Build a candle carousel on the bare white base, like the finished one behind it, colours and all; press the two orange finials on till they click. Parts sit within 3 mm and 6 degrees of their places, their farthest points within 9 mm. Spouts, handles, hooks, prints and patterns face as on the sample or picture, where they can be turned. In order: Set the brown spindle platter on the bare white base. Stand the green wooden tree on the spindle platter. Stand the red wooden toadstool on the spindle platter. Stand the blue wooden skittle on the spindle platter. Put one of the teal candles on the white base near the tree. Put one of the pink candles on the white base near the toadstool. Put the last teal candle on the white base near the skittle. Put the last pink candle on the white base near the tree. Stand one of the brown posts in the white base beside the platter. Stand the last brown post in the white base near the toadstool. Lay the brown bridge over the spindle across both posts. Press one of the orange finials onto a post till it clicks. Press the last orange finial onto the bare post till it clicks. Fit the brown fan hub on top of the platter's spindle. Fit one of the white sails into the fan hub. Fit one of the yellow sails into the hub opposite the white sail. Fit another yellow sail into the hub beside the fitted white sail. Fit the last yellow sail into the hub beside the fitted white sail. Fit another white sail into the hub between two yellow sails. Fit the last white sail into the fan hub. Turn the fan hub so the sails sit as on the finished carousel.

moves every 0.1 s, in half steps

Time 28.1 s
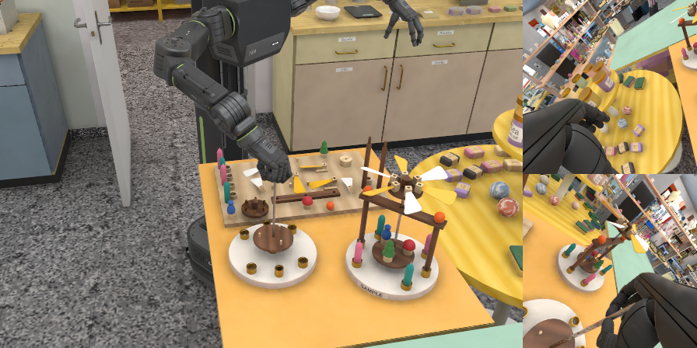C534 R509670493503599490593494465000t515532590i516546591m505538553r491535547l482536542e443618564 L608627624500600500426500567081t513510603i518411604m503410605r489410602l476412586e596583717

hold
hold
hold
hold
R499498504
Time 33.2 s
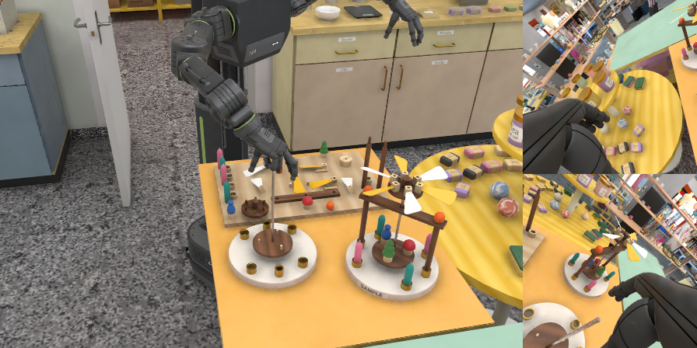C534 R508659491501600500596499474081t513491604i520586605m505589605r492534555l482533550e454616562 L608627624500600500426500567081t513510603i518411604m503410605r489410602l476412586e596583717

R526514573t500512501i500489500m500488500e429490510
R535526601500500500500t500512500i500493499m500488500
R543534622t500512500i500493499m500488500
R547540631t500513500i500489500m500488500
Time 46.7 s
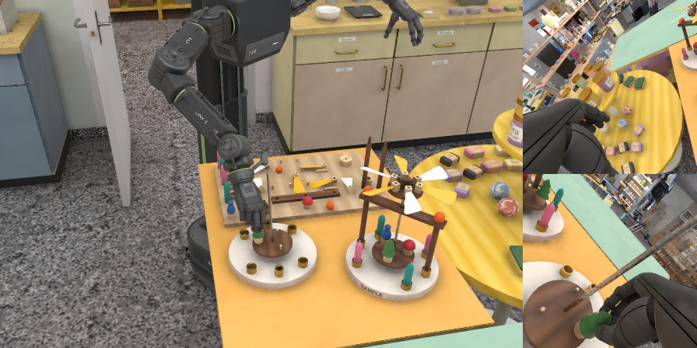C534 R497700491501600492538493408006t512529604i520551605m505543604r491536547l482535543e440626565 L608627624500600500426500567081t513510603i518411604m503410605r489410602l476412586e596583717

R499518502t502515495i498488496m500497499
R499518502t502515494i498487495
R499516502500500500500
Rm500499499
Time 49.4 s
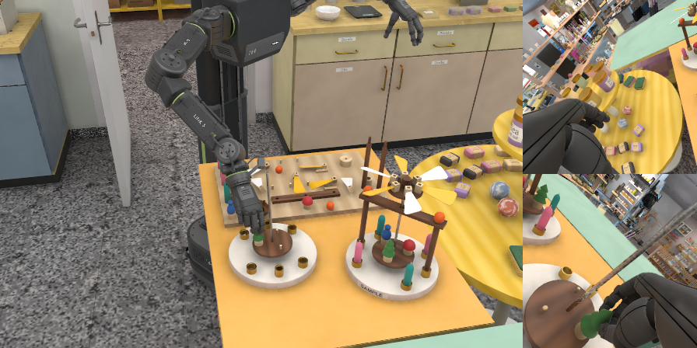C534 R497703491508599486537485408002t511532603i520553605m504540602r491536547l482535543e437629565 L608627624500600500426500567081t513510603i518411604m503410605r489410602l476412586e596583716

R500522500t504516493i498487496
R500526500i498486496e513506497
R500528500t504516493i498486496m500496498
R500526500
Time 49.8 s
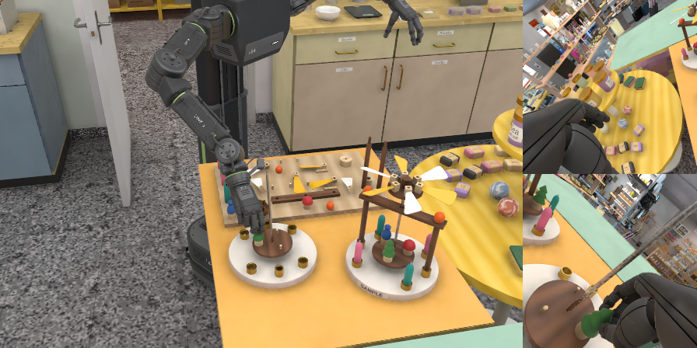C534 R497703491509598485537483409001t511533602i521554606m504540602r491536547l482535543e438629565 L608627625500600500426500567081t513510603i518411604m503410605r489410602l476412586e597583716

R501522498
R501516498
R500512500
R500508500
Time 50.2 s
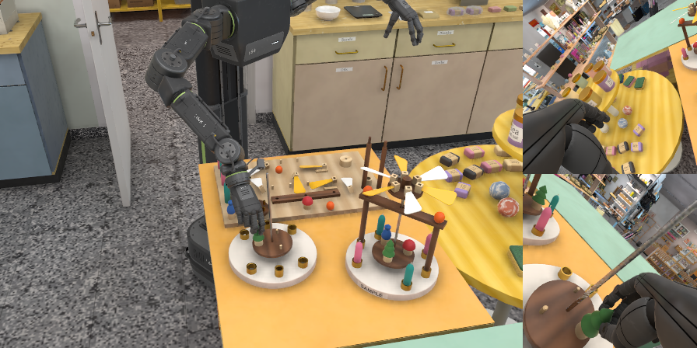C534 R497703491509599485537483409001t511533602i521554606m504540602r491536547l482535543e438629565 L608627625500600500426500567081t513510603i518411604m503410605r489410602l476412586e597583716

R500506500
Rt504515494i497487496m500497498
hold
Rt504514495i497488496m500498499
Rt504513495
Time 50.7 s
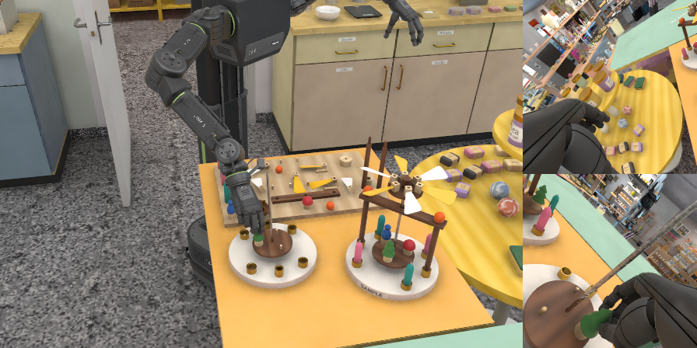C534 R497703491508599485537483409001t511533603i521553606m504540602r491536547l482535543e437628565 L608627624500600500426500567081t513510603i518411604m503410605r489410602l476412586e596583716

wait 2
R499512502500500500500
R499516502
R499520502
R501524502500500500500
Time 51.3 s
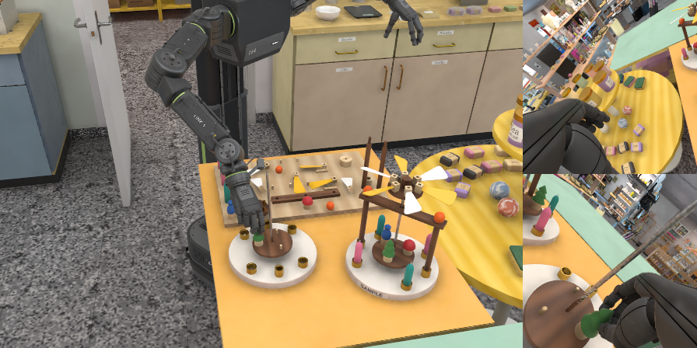C534 R497703491509598485537483409001t511533602i521554606m504540602r491536547l482535543e437629565 L608627625500600500426500567081t513510603i518411604m503410605r489410602l476412586e596583716

R502528501
R502530501t504514494i497487496
R500534500t504513495
R500538500499498502500t503507498i498490497m501500500
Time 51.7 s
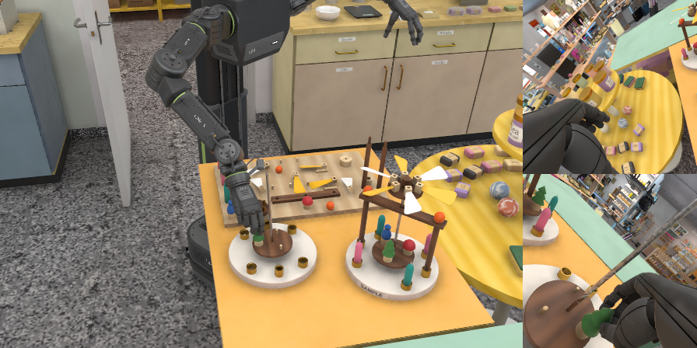C534 R497703491510598484536482409001t511534602i521555606m504540602r491536547l482535543e438629565 L608627625500600500426500567081t513510603i518411604m503410605r489410602l476412586e597583716

Rt503501500i498492498m501503501r500500502l500499501
R502538499r500499503l500499502
R502532499m500502502r500499504l501499503
R504524499t503503500
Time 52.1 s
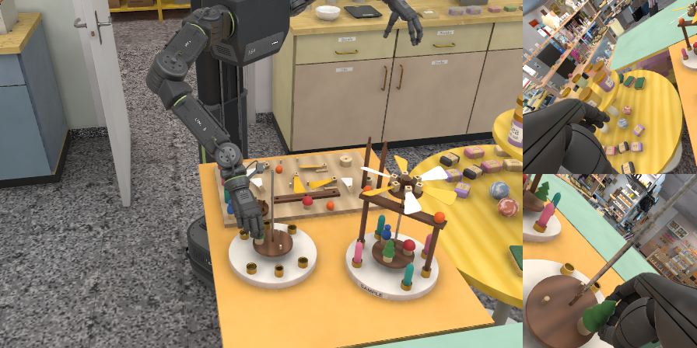C534 R497707491509598484537482409004t510531603i520553605m505542603r491535550l482534545e438631565 L608627624500600500426500567081t513510603i518411604m503410605r489410602l476412586e597583716

R502502499502500501500t502505499l501500502
R503492505t504507499m500499500
R500488506t504508498i499493498
R501486504t504509498i499492498m500498499
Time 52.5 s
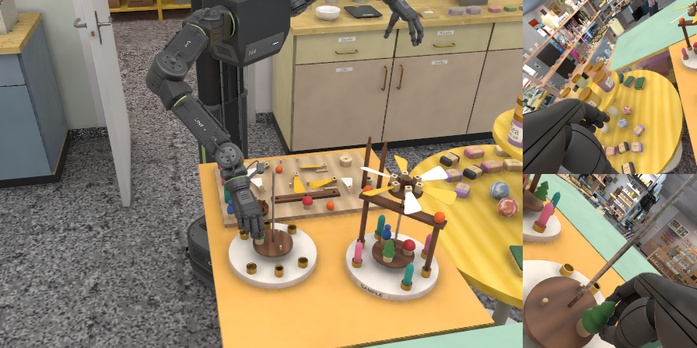C534 R497706491509598485537482409003t510532603i519552605m505542604r491535552l482534547e438630565 L608627624500600500426500567081t513510603i518411604m503410605r489410602l476412586e596583716

R501484504t504510497i499491498m500498499l500500499
Rt504510497m500497499r500500499
Rt503510496i500495498m500497498r500500498
Rt502504499i500499500m500497499l500500498
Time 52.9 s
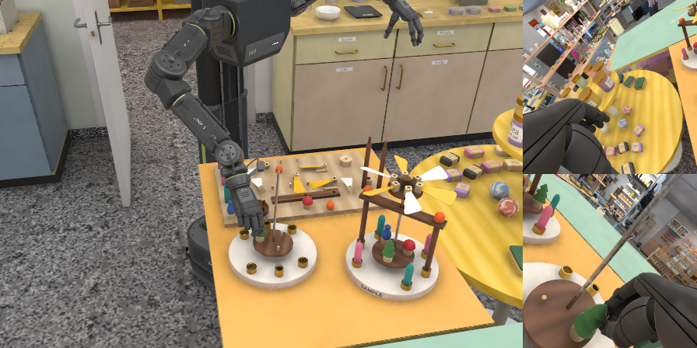C534 R497704491509598485537482409000t512537602i519544604m505543604r491535550l482534546e437629566 L608627624500600500426500567081t513510603i518411604m503410605r489410602l476412586e596583717

Rt501500500i500501500m500498499r500501498
Rt500494502i501503501m500505501r501500500l501500500
Rt500495502i501502501m500504501r500499505l501499505
hold
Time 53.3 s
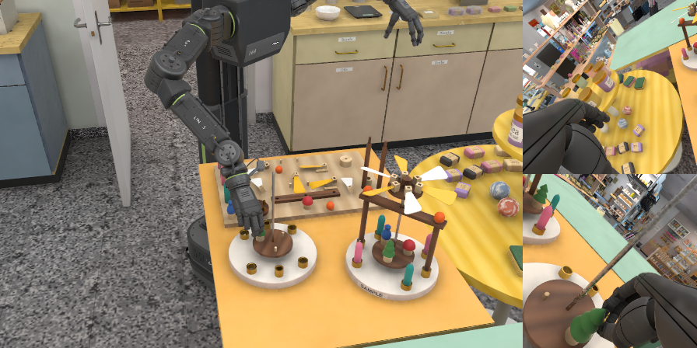C534 R497704491509598485537482409002t512532604i520547605m506547605r492534552l482533547e437629566 L608627624500600500426500567081t513510603i518411604m503410605r489410602l476412586e596583717

R499498502t500497501i500502501m500503501
R498486501t500493500i500507500m500508500r500500502
R496468499t500487500i500513500m500513500l500500501
R495450505i500512500
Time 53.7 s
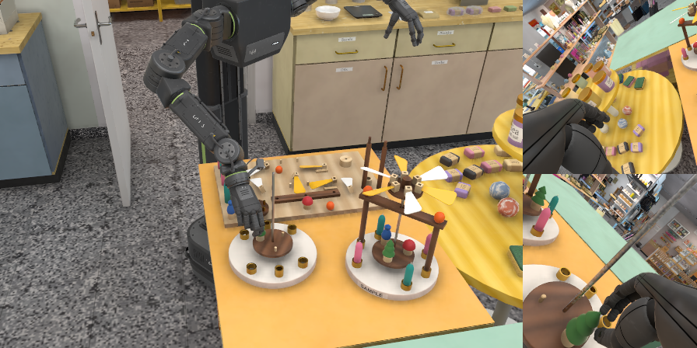C534 R497701490509598485537482409020t512523604i520556605m506556605r492534555l482533550e436628566 L608627624500600500426500567081t513510603i518411604m503410605r489410602l476412586e596583717

R491438516500498500500m500507500
R486434542502492501500
R480432571503484503500
R481430599505478504500
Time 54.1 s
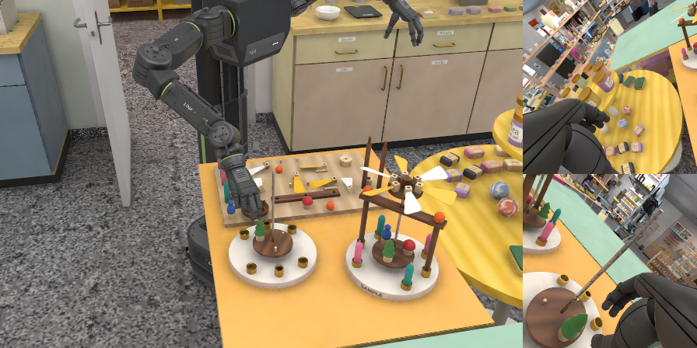C534 R494691497509599486542483411030t512518604i520561605m506560605r492534555l482533550e428625568 L608627624500600500426500567081t513510603i518411604m503410605r489410602l476412586e596583717

R487428617507474504500
R499426624507474504500
R511424625507474506500
R524424623507474506500
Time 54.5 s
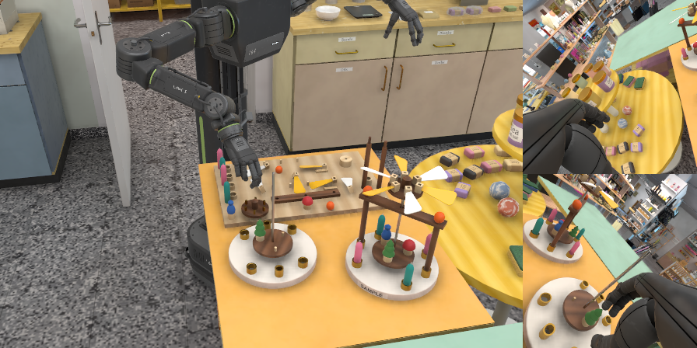C534 R494679516508599490554487417030t512518604i520561605m506560605r492534555l482533550e415623576 L608627624500600500426500567081t513510603i518411604m503410605r489410602l476412586e596583716

R531422621507474506500
R536422620507474506500
R538420620507474506500
R542420619507474506500
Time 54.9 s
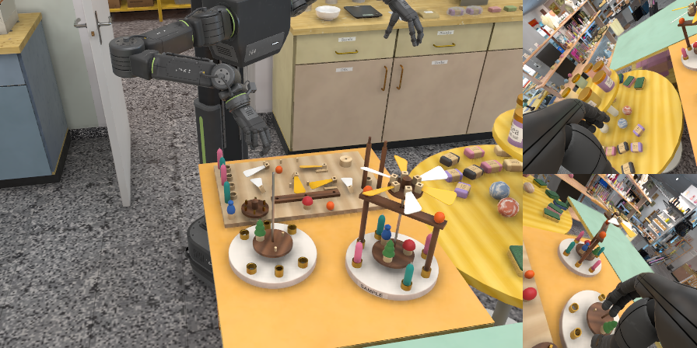C534 R500667535506600494565491425030t512518604i520561605m506560605r492534555l482533550e410623579 L608627624500600500426500567081t513510603i518411604m503410605r489410602l476412586e596583716

R546420618507476504500
R554422614507476506500
R561424610505474505500
R571426603505474505500e561466459 Le501502498
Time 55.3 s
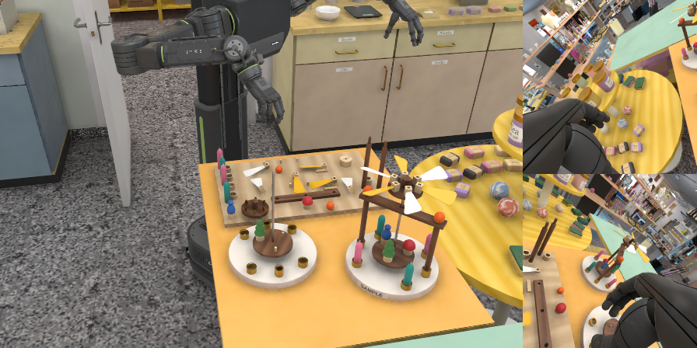C534 R508655552503600497575495434030t512518604i520561605m506560605r492534555l482533550e413621577 L608627624500600500426500567081t513510603i518411604m503410605r489410602l476412586e596583716

R582428595505474505500
R580436580505476505500
R569448565505480505500
R547462546503486505500
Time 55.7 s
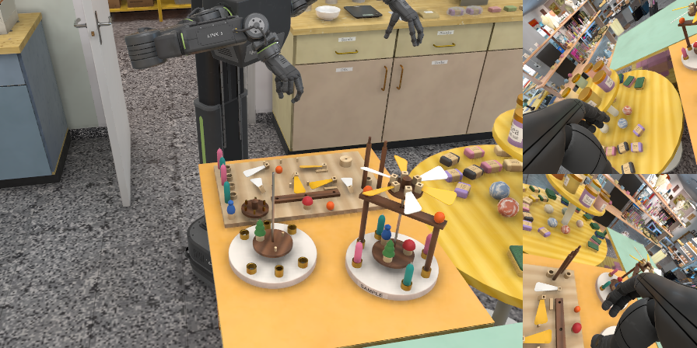C534 R521645565500600499583499444030t512518604i520561605m506560605r492534555l482533550e425614570 L608627624500600500426500567081t513510603i518411604m503410605r489410602l476412586e596583716

R526478528501492502500
hold
hold
hold
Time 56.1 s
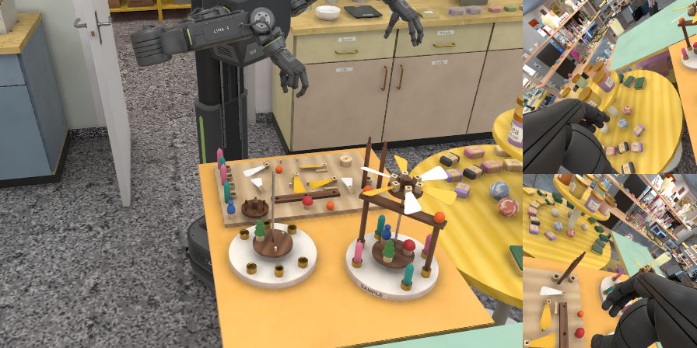C534 R523643567500600500584500446030t512518604i520561605m506560605r492534555l482533550e429612569 L608627624500600500426500567081t513510603i518411604m503410605r489410602l476412586e596583716

hold
hold
hold
hold
R499500502
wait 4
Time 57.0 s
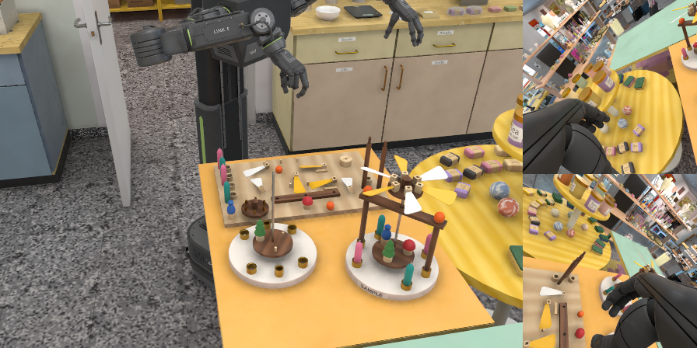C534 R523644567500600500584500446030t512518604i520561605m506560605r492534555l482533550e429612569 L608627624500600500426500567081t513510603i518411604m503410605r489410602l476412586e596583716

B497496501
B492490504
B487482507
B482475509
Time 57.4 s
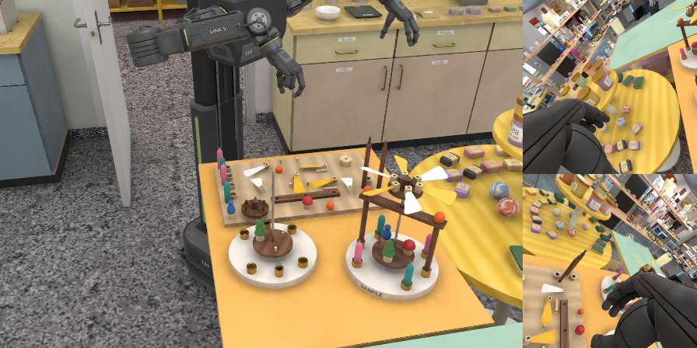C534 R519644567499600500585500447030t512518604i520561605m506560605r492534555l482533550e425612567 L603628625499600500425499566081t513510603i518411604m503410605r489410602l476412586e591583717

B477469510
B473463512
B470458515
B466454517
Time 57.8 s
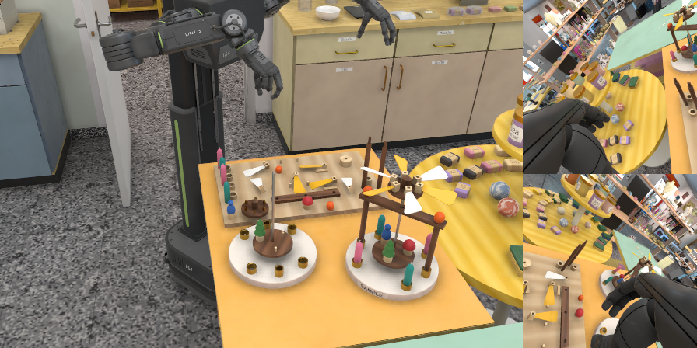C534 R503644564500600500587500451030t512518604i520561605m506560605r492534555l482533550e411612561 L585627626500600500423500563081t513510603i518411604m503410605r489410602l476412586e571583717

B463450518
B461447518
B460444519
B459443520
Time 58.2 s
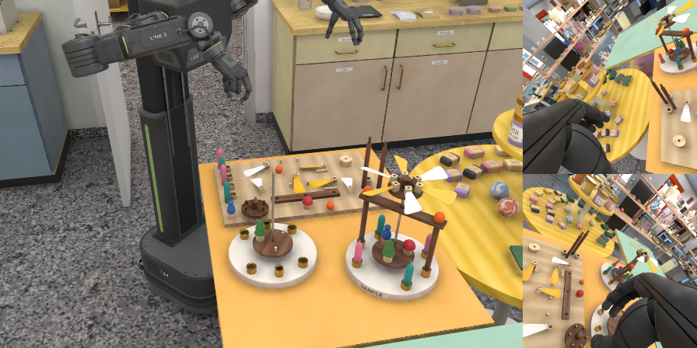C534 R482643559500600500590500456030t512518604i520561605m506560605r492534555l482533550e391612552 L560627625500600500419500559081t513510603i518411604m503410605r489410602l476412586e542583716

B459443520
B460444520
B461445519
B462447518
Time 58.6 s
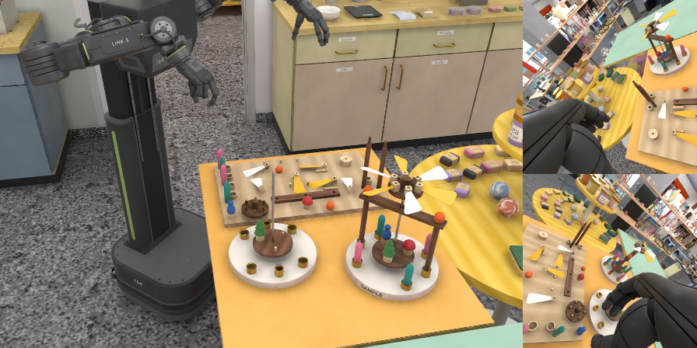C534 R460644552500600500592500461030t512518604i520561605m506560605r492534555l482533550e370612540 L534627623500600500416500554081t513510603i518411604m503410605r489410602l476412586e511583713

B464450517
R499498502 B467454516
B470459515
B474465513
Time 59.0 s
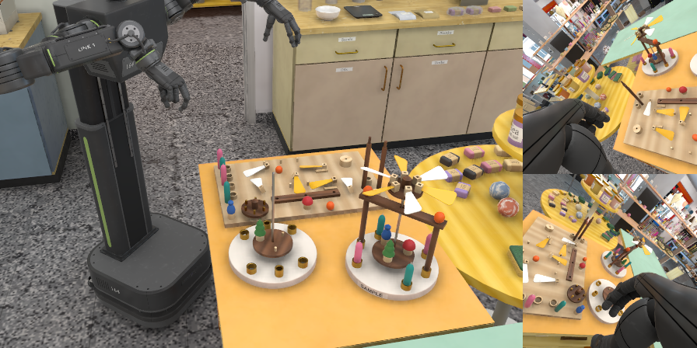C534 R443644546500600500594500466030t512518604i520561605m506560605r492534555l482533550e353612529 L513627621500600500413500550081t513510603i518411604m503410605r489410602l476412586e485583709

B478471510
B483477508
B488484506
B493491503
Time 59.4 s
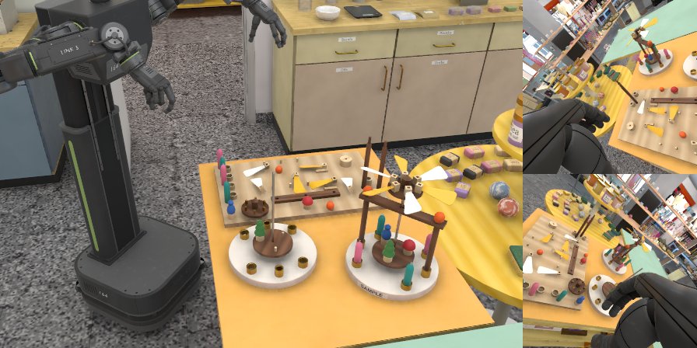C534 R435644543500600500595500468030t512518604i520561605m506560605r492534555l482533550e345612523 L504627619500600500412500548081t513510603i518411604m503410605r489410602l476412586e472583707

B498496501
B503495501
B507491502
B510485504
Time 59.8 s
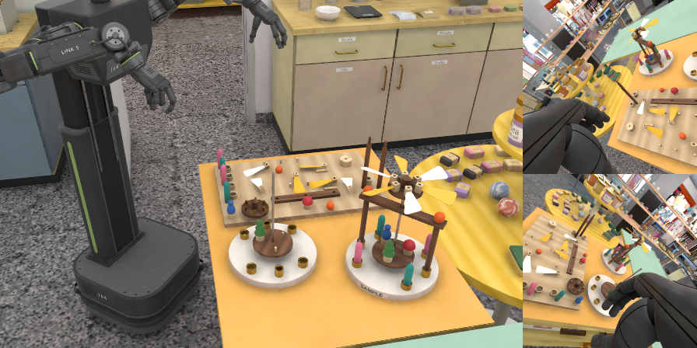C534 R437643541500600499595500468030t512518604i520561605m506560605r492534555l482533550e345612520 L505627618500600500412500547081t513510603i518411604m503410605r489410602l476412586e471583704

B513478505
B516472506
B519468507
B522463509
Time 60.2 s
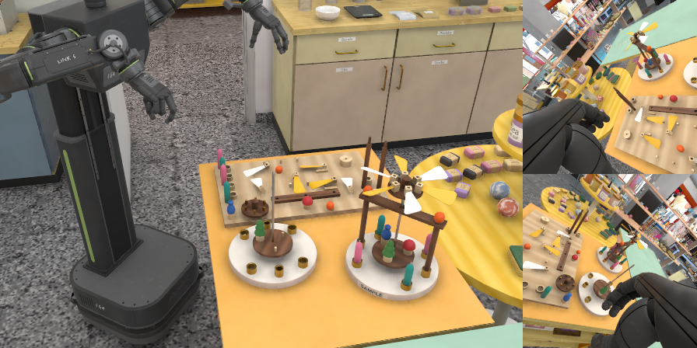C534 R439644527500600500595500470030t512518604i520561605m506560605r492534555l482533550e347612507 L506627605500600500411500546081t513510603i518411604m503410605r489410602l476412586e471583693

B526458510
B528454511
B531451512
B533448512
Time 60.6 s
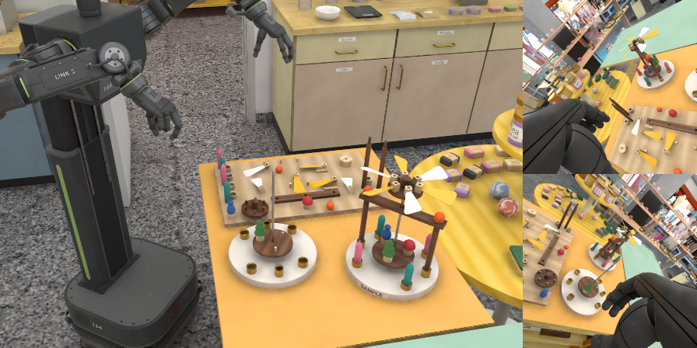C534 R445644506500600500596500473030t512518604i520561605m506560605r492534555l482533550e354612484 L509627586500600500410500543081t513510603i518411604m503410605r489410602l476412586e471583673

B534445513
B535442514
B537440514
B538439514
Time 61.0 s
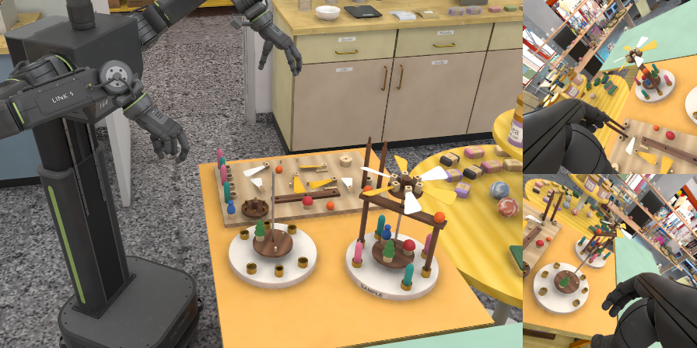C534 R452643480500600500597500477030t512518604i520561605m506560605r492534555l482533550e362612454 L513627562500600500408500539081t513510603i518411604m503410605r489410602l476412586e472583649

B538438514
B538438515
B539439515
B538440514
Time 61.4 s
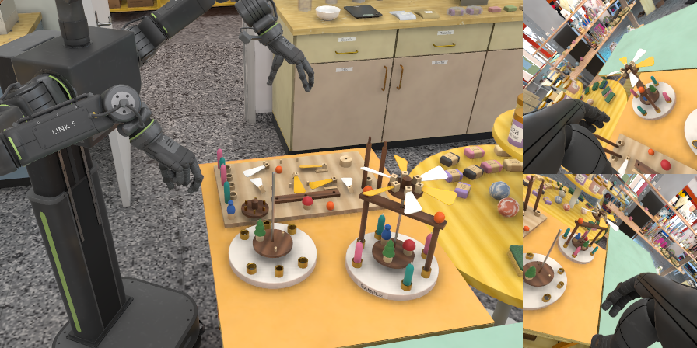C534 R462644452500600500598500482030t512518604i520561605m506560605r492534555l482533550e373612422 L519627537500600500406500535081t513510603i518411604m503410605r489410602l476412586e474583622

B537440513
B535442513
B534445513
B532448512
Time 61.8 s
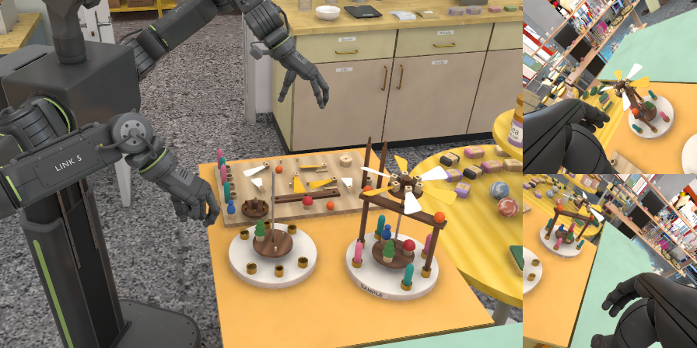C534 R472644426500600500599500486030t512518604i520561605m506560605r492534555l482533550e384612393 L526627514500600500405500531081t513510603i518411604m503410605r489410602l476412586e477583597

B530452512
B528456511
B525460510
B522464508
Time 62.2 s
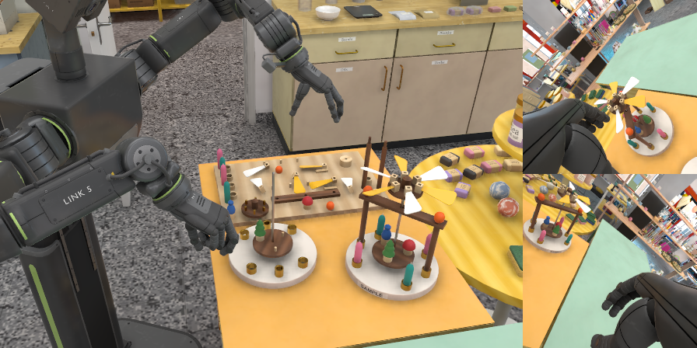C534 R481644408500600500599500489030t512518604i520561605m506560605r492534555l482533550e394612371 L531627497500600500404500528081t513510603i518411604m503410605r489410602l476412586e480583577

B519469507
B516474506
B512479505
B508485503
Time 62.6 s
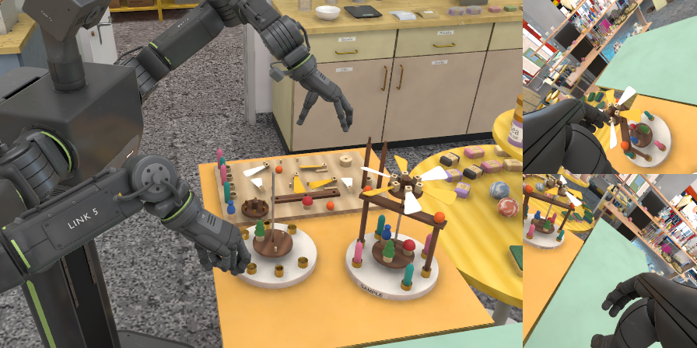C534 R485644397500600500600500490030t512518604i520561605m506560605r492534555l482533550e400612358 L535627487500600500404500526081t513510603i518411604m503410605r489410602l476412586e482583566

B505491502
hold
hold
hold
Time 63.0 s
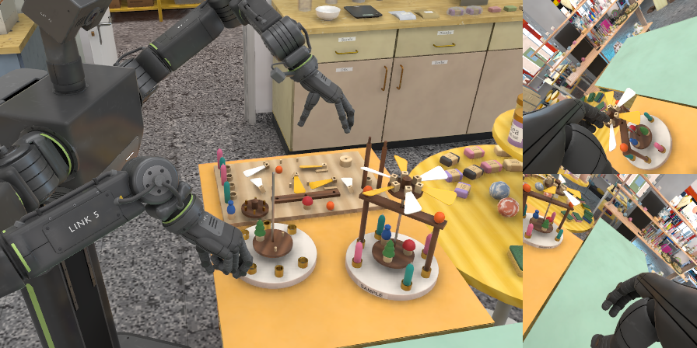C534 R486643397500600500600500491030t512518604i520561605m506560605r492534555l482533550e401612355 L535627487500600500403500526081t513510603i518411604m503410605r489410602l476412586e482583564

hold
hold
hold
hold
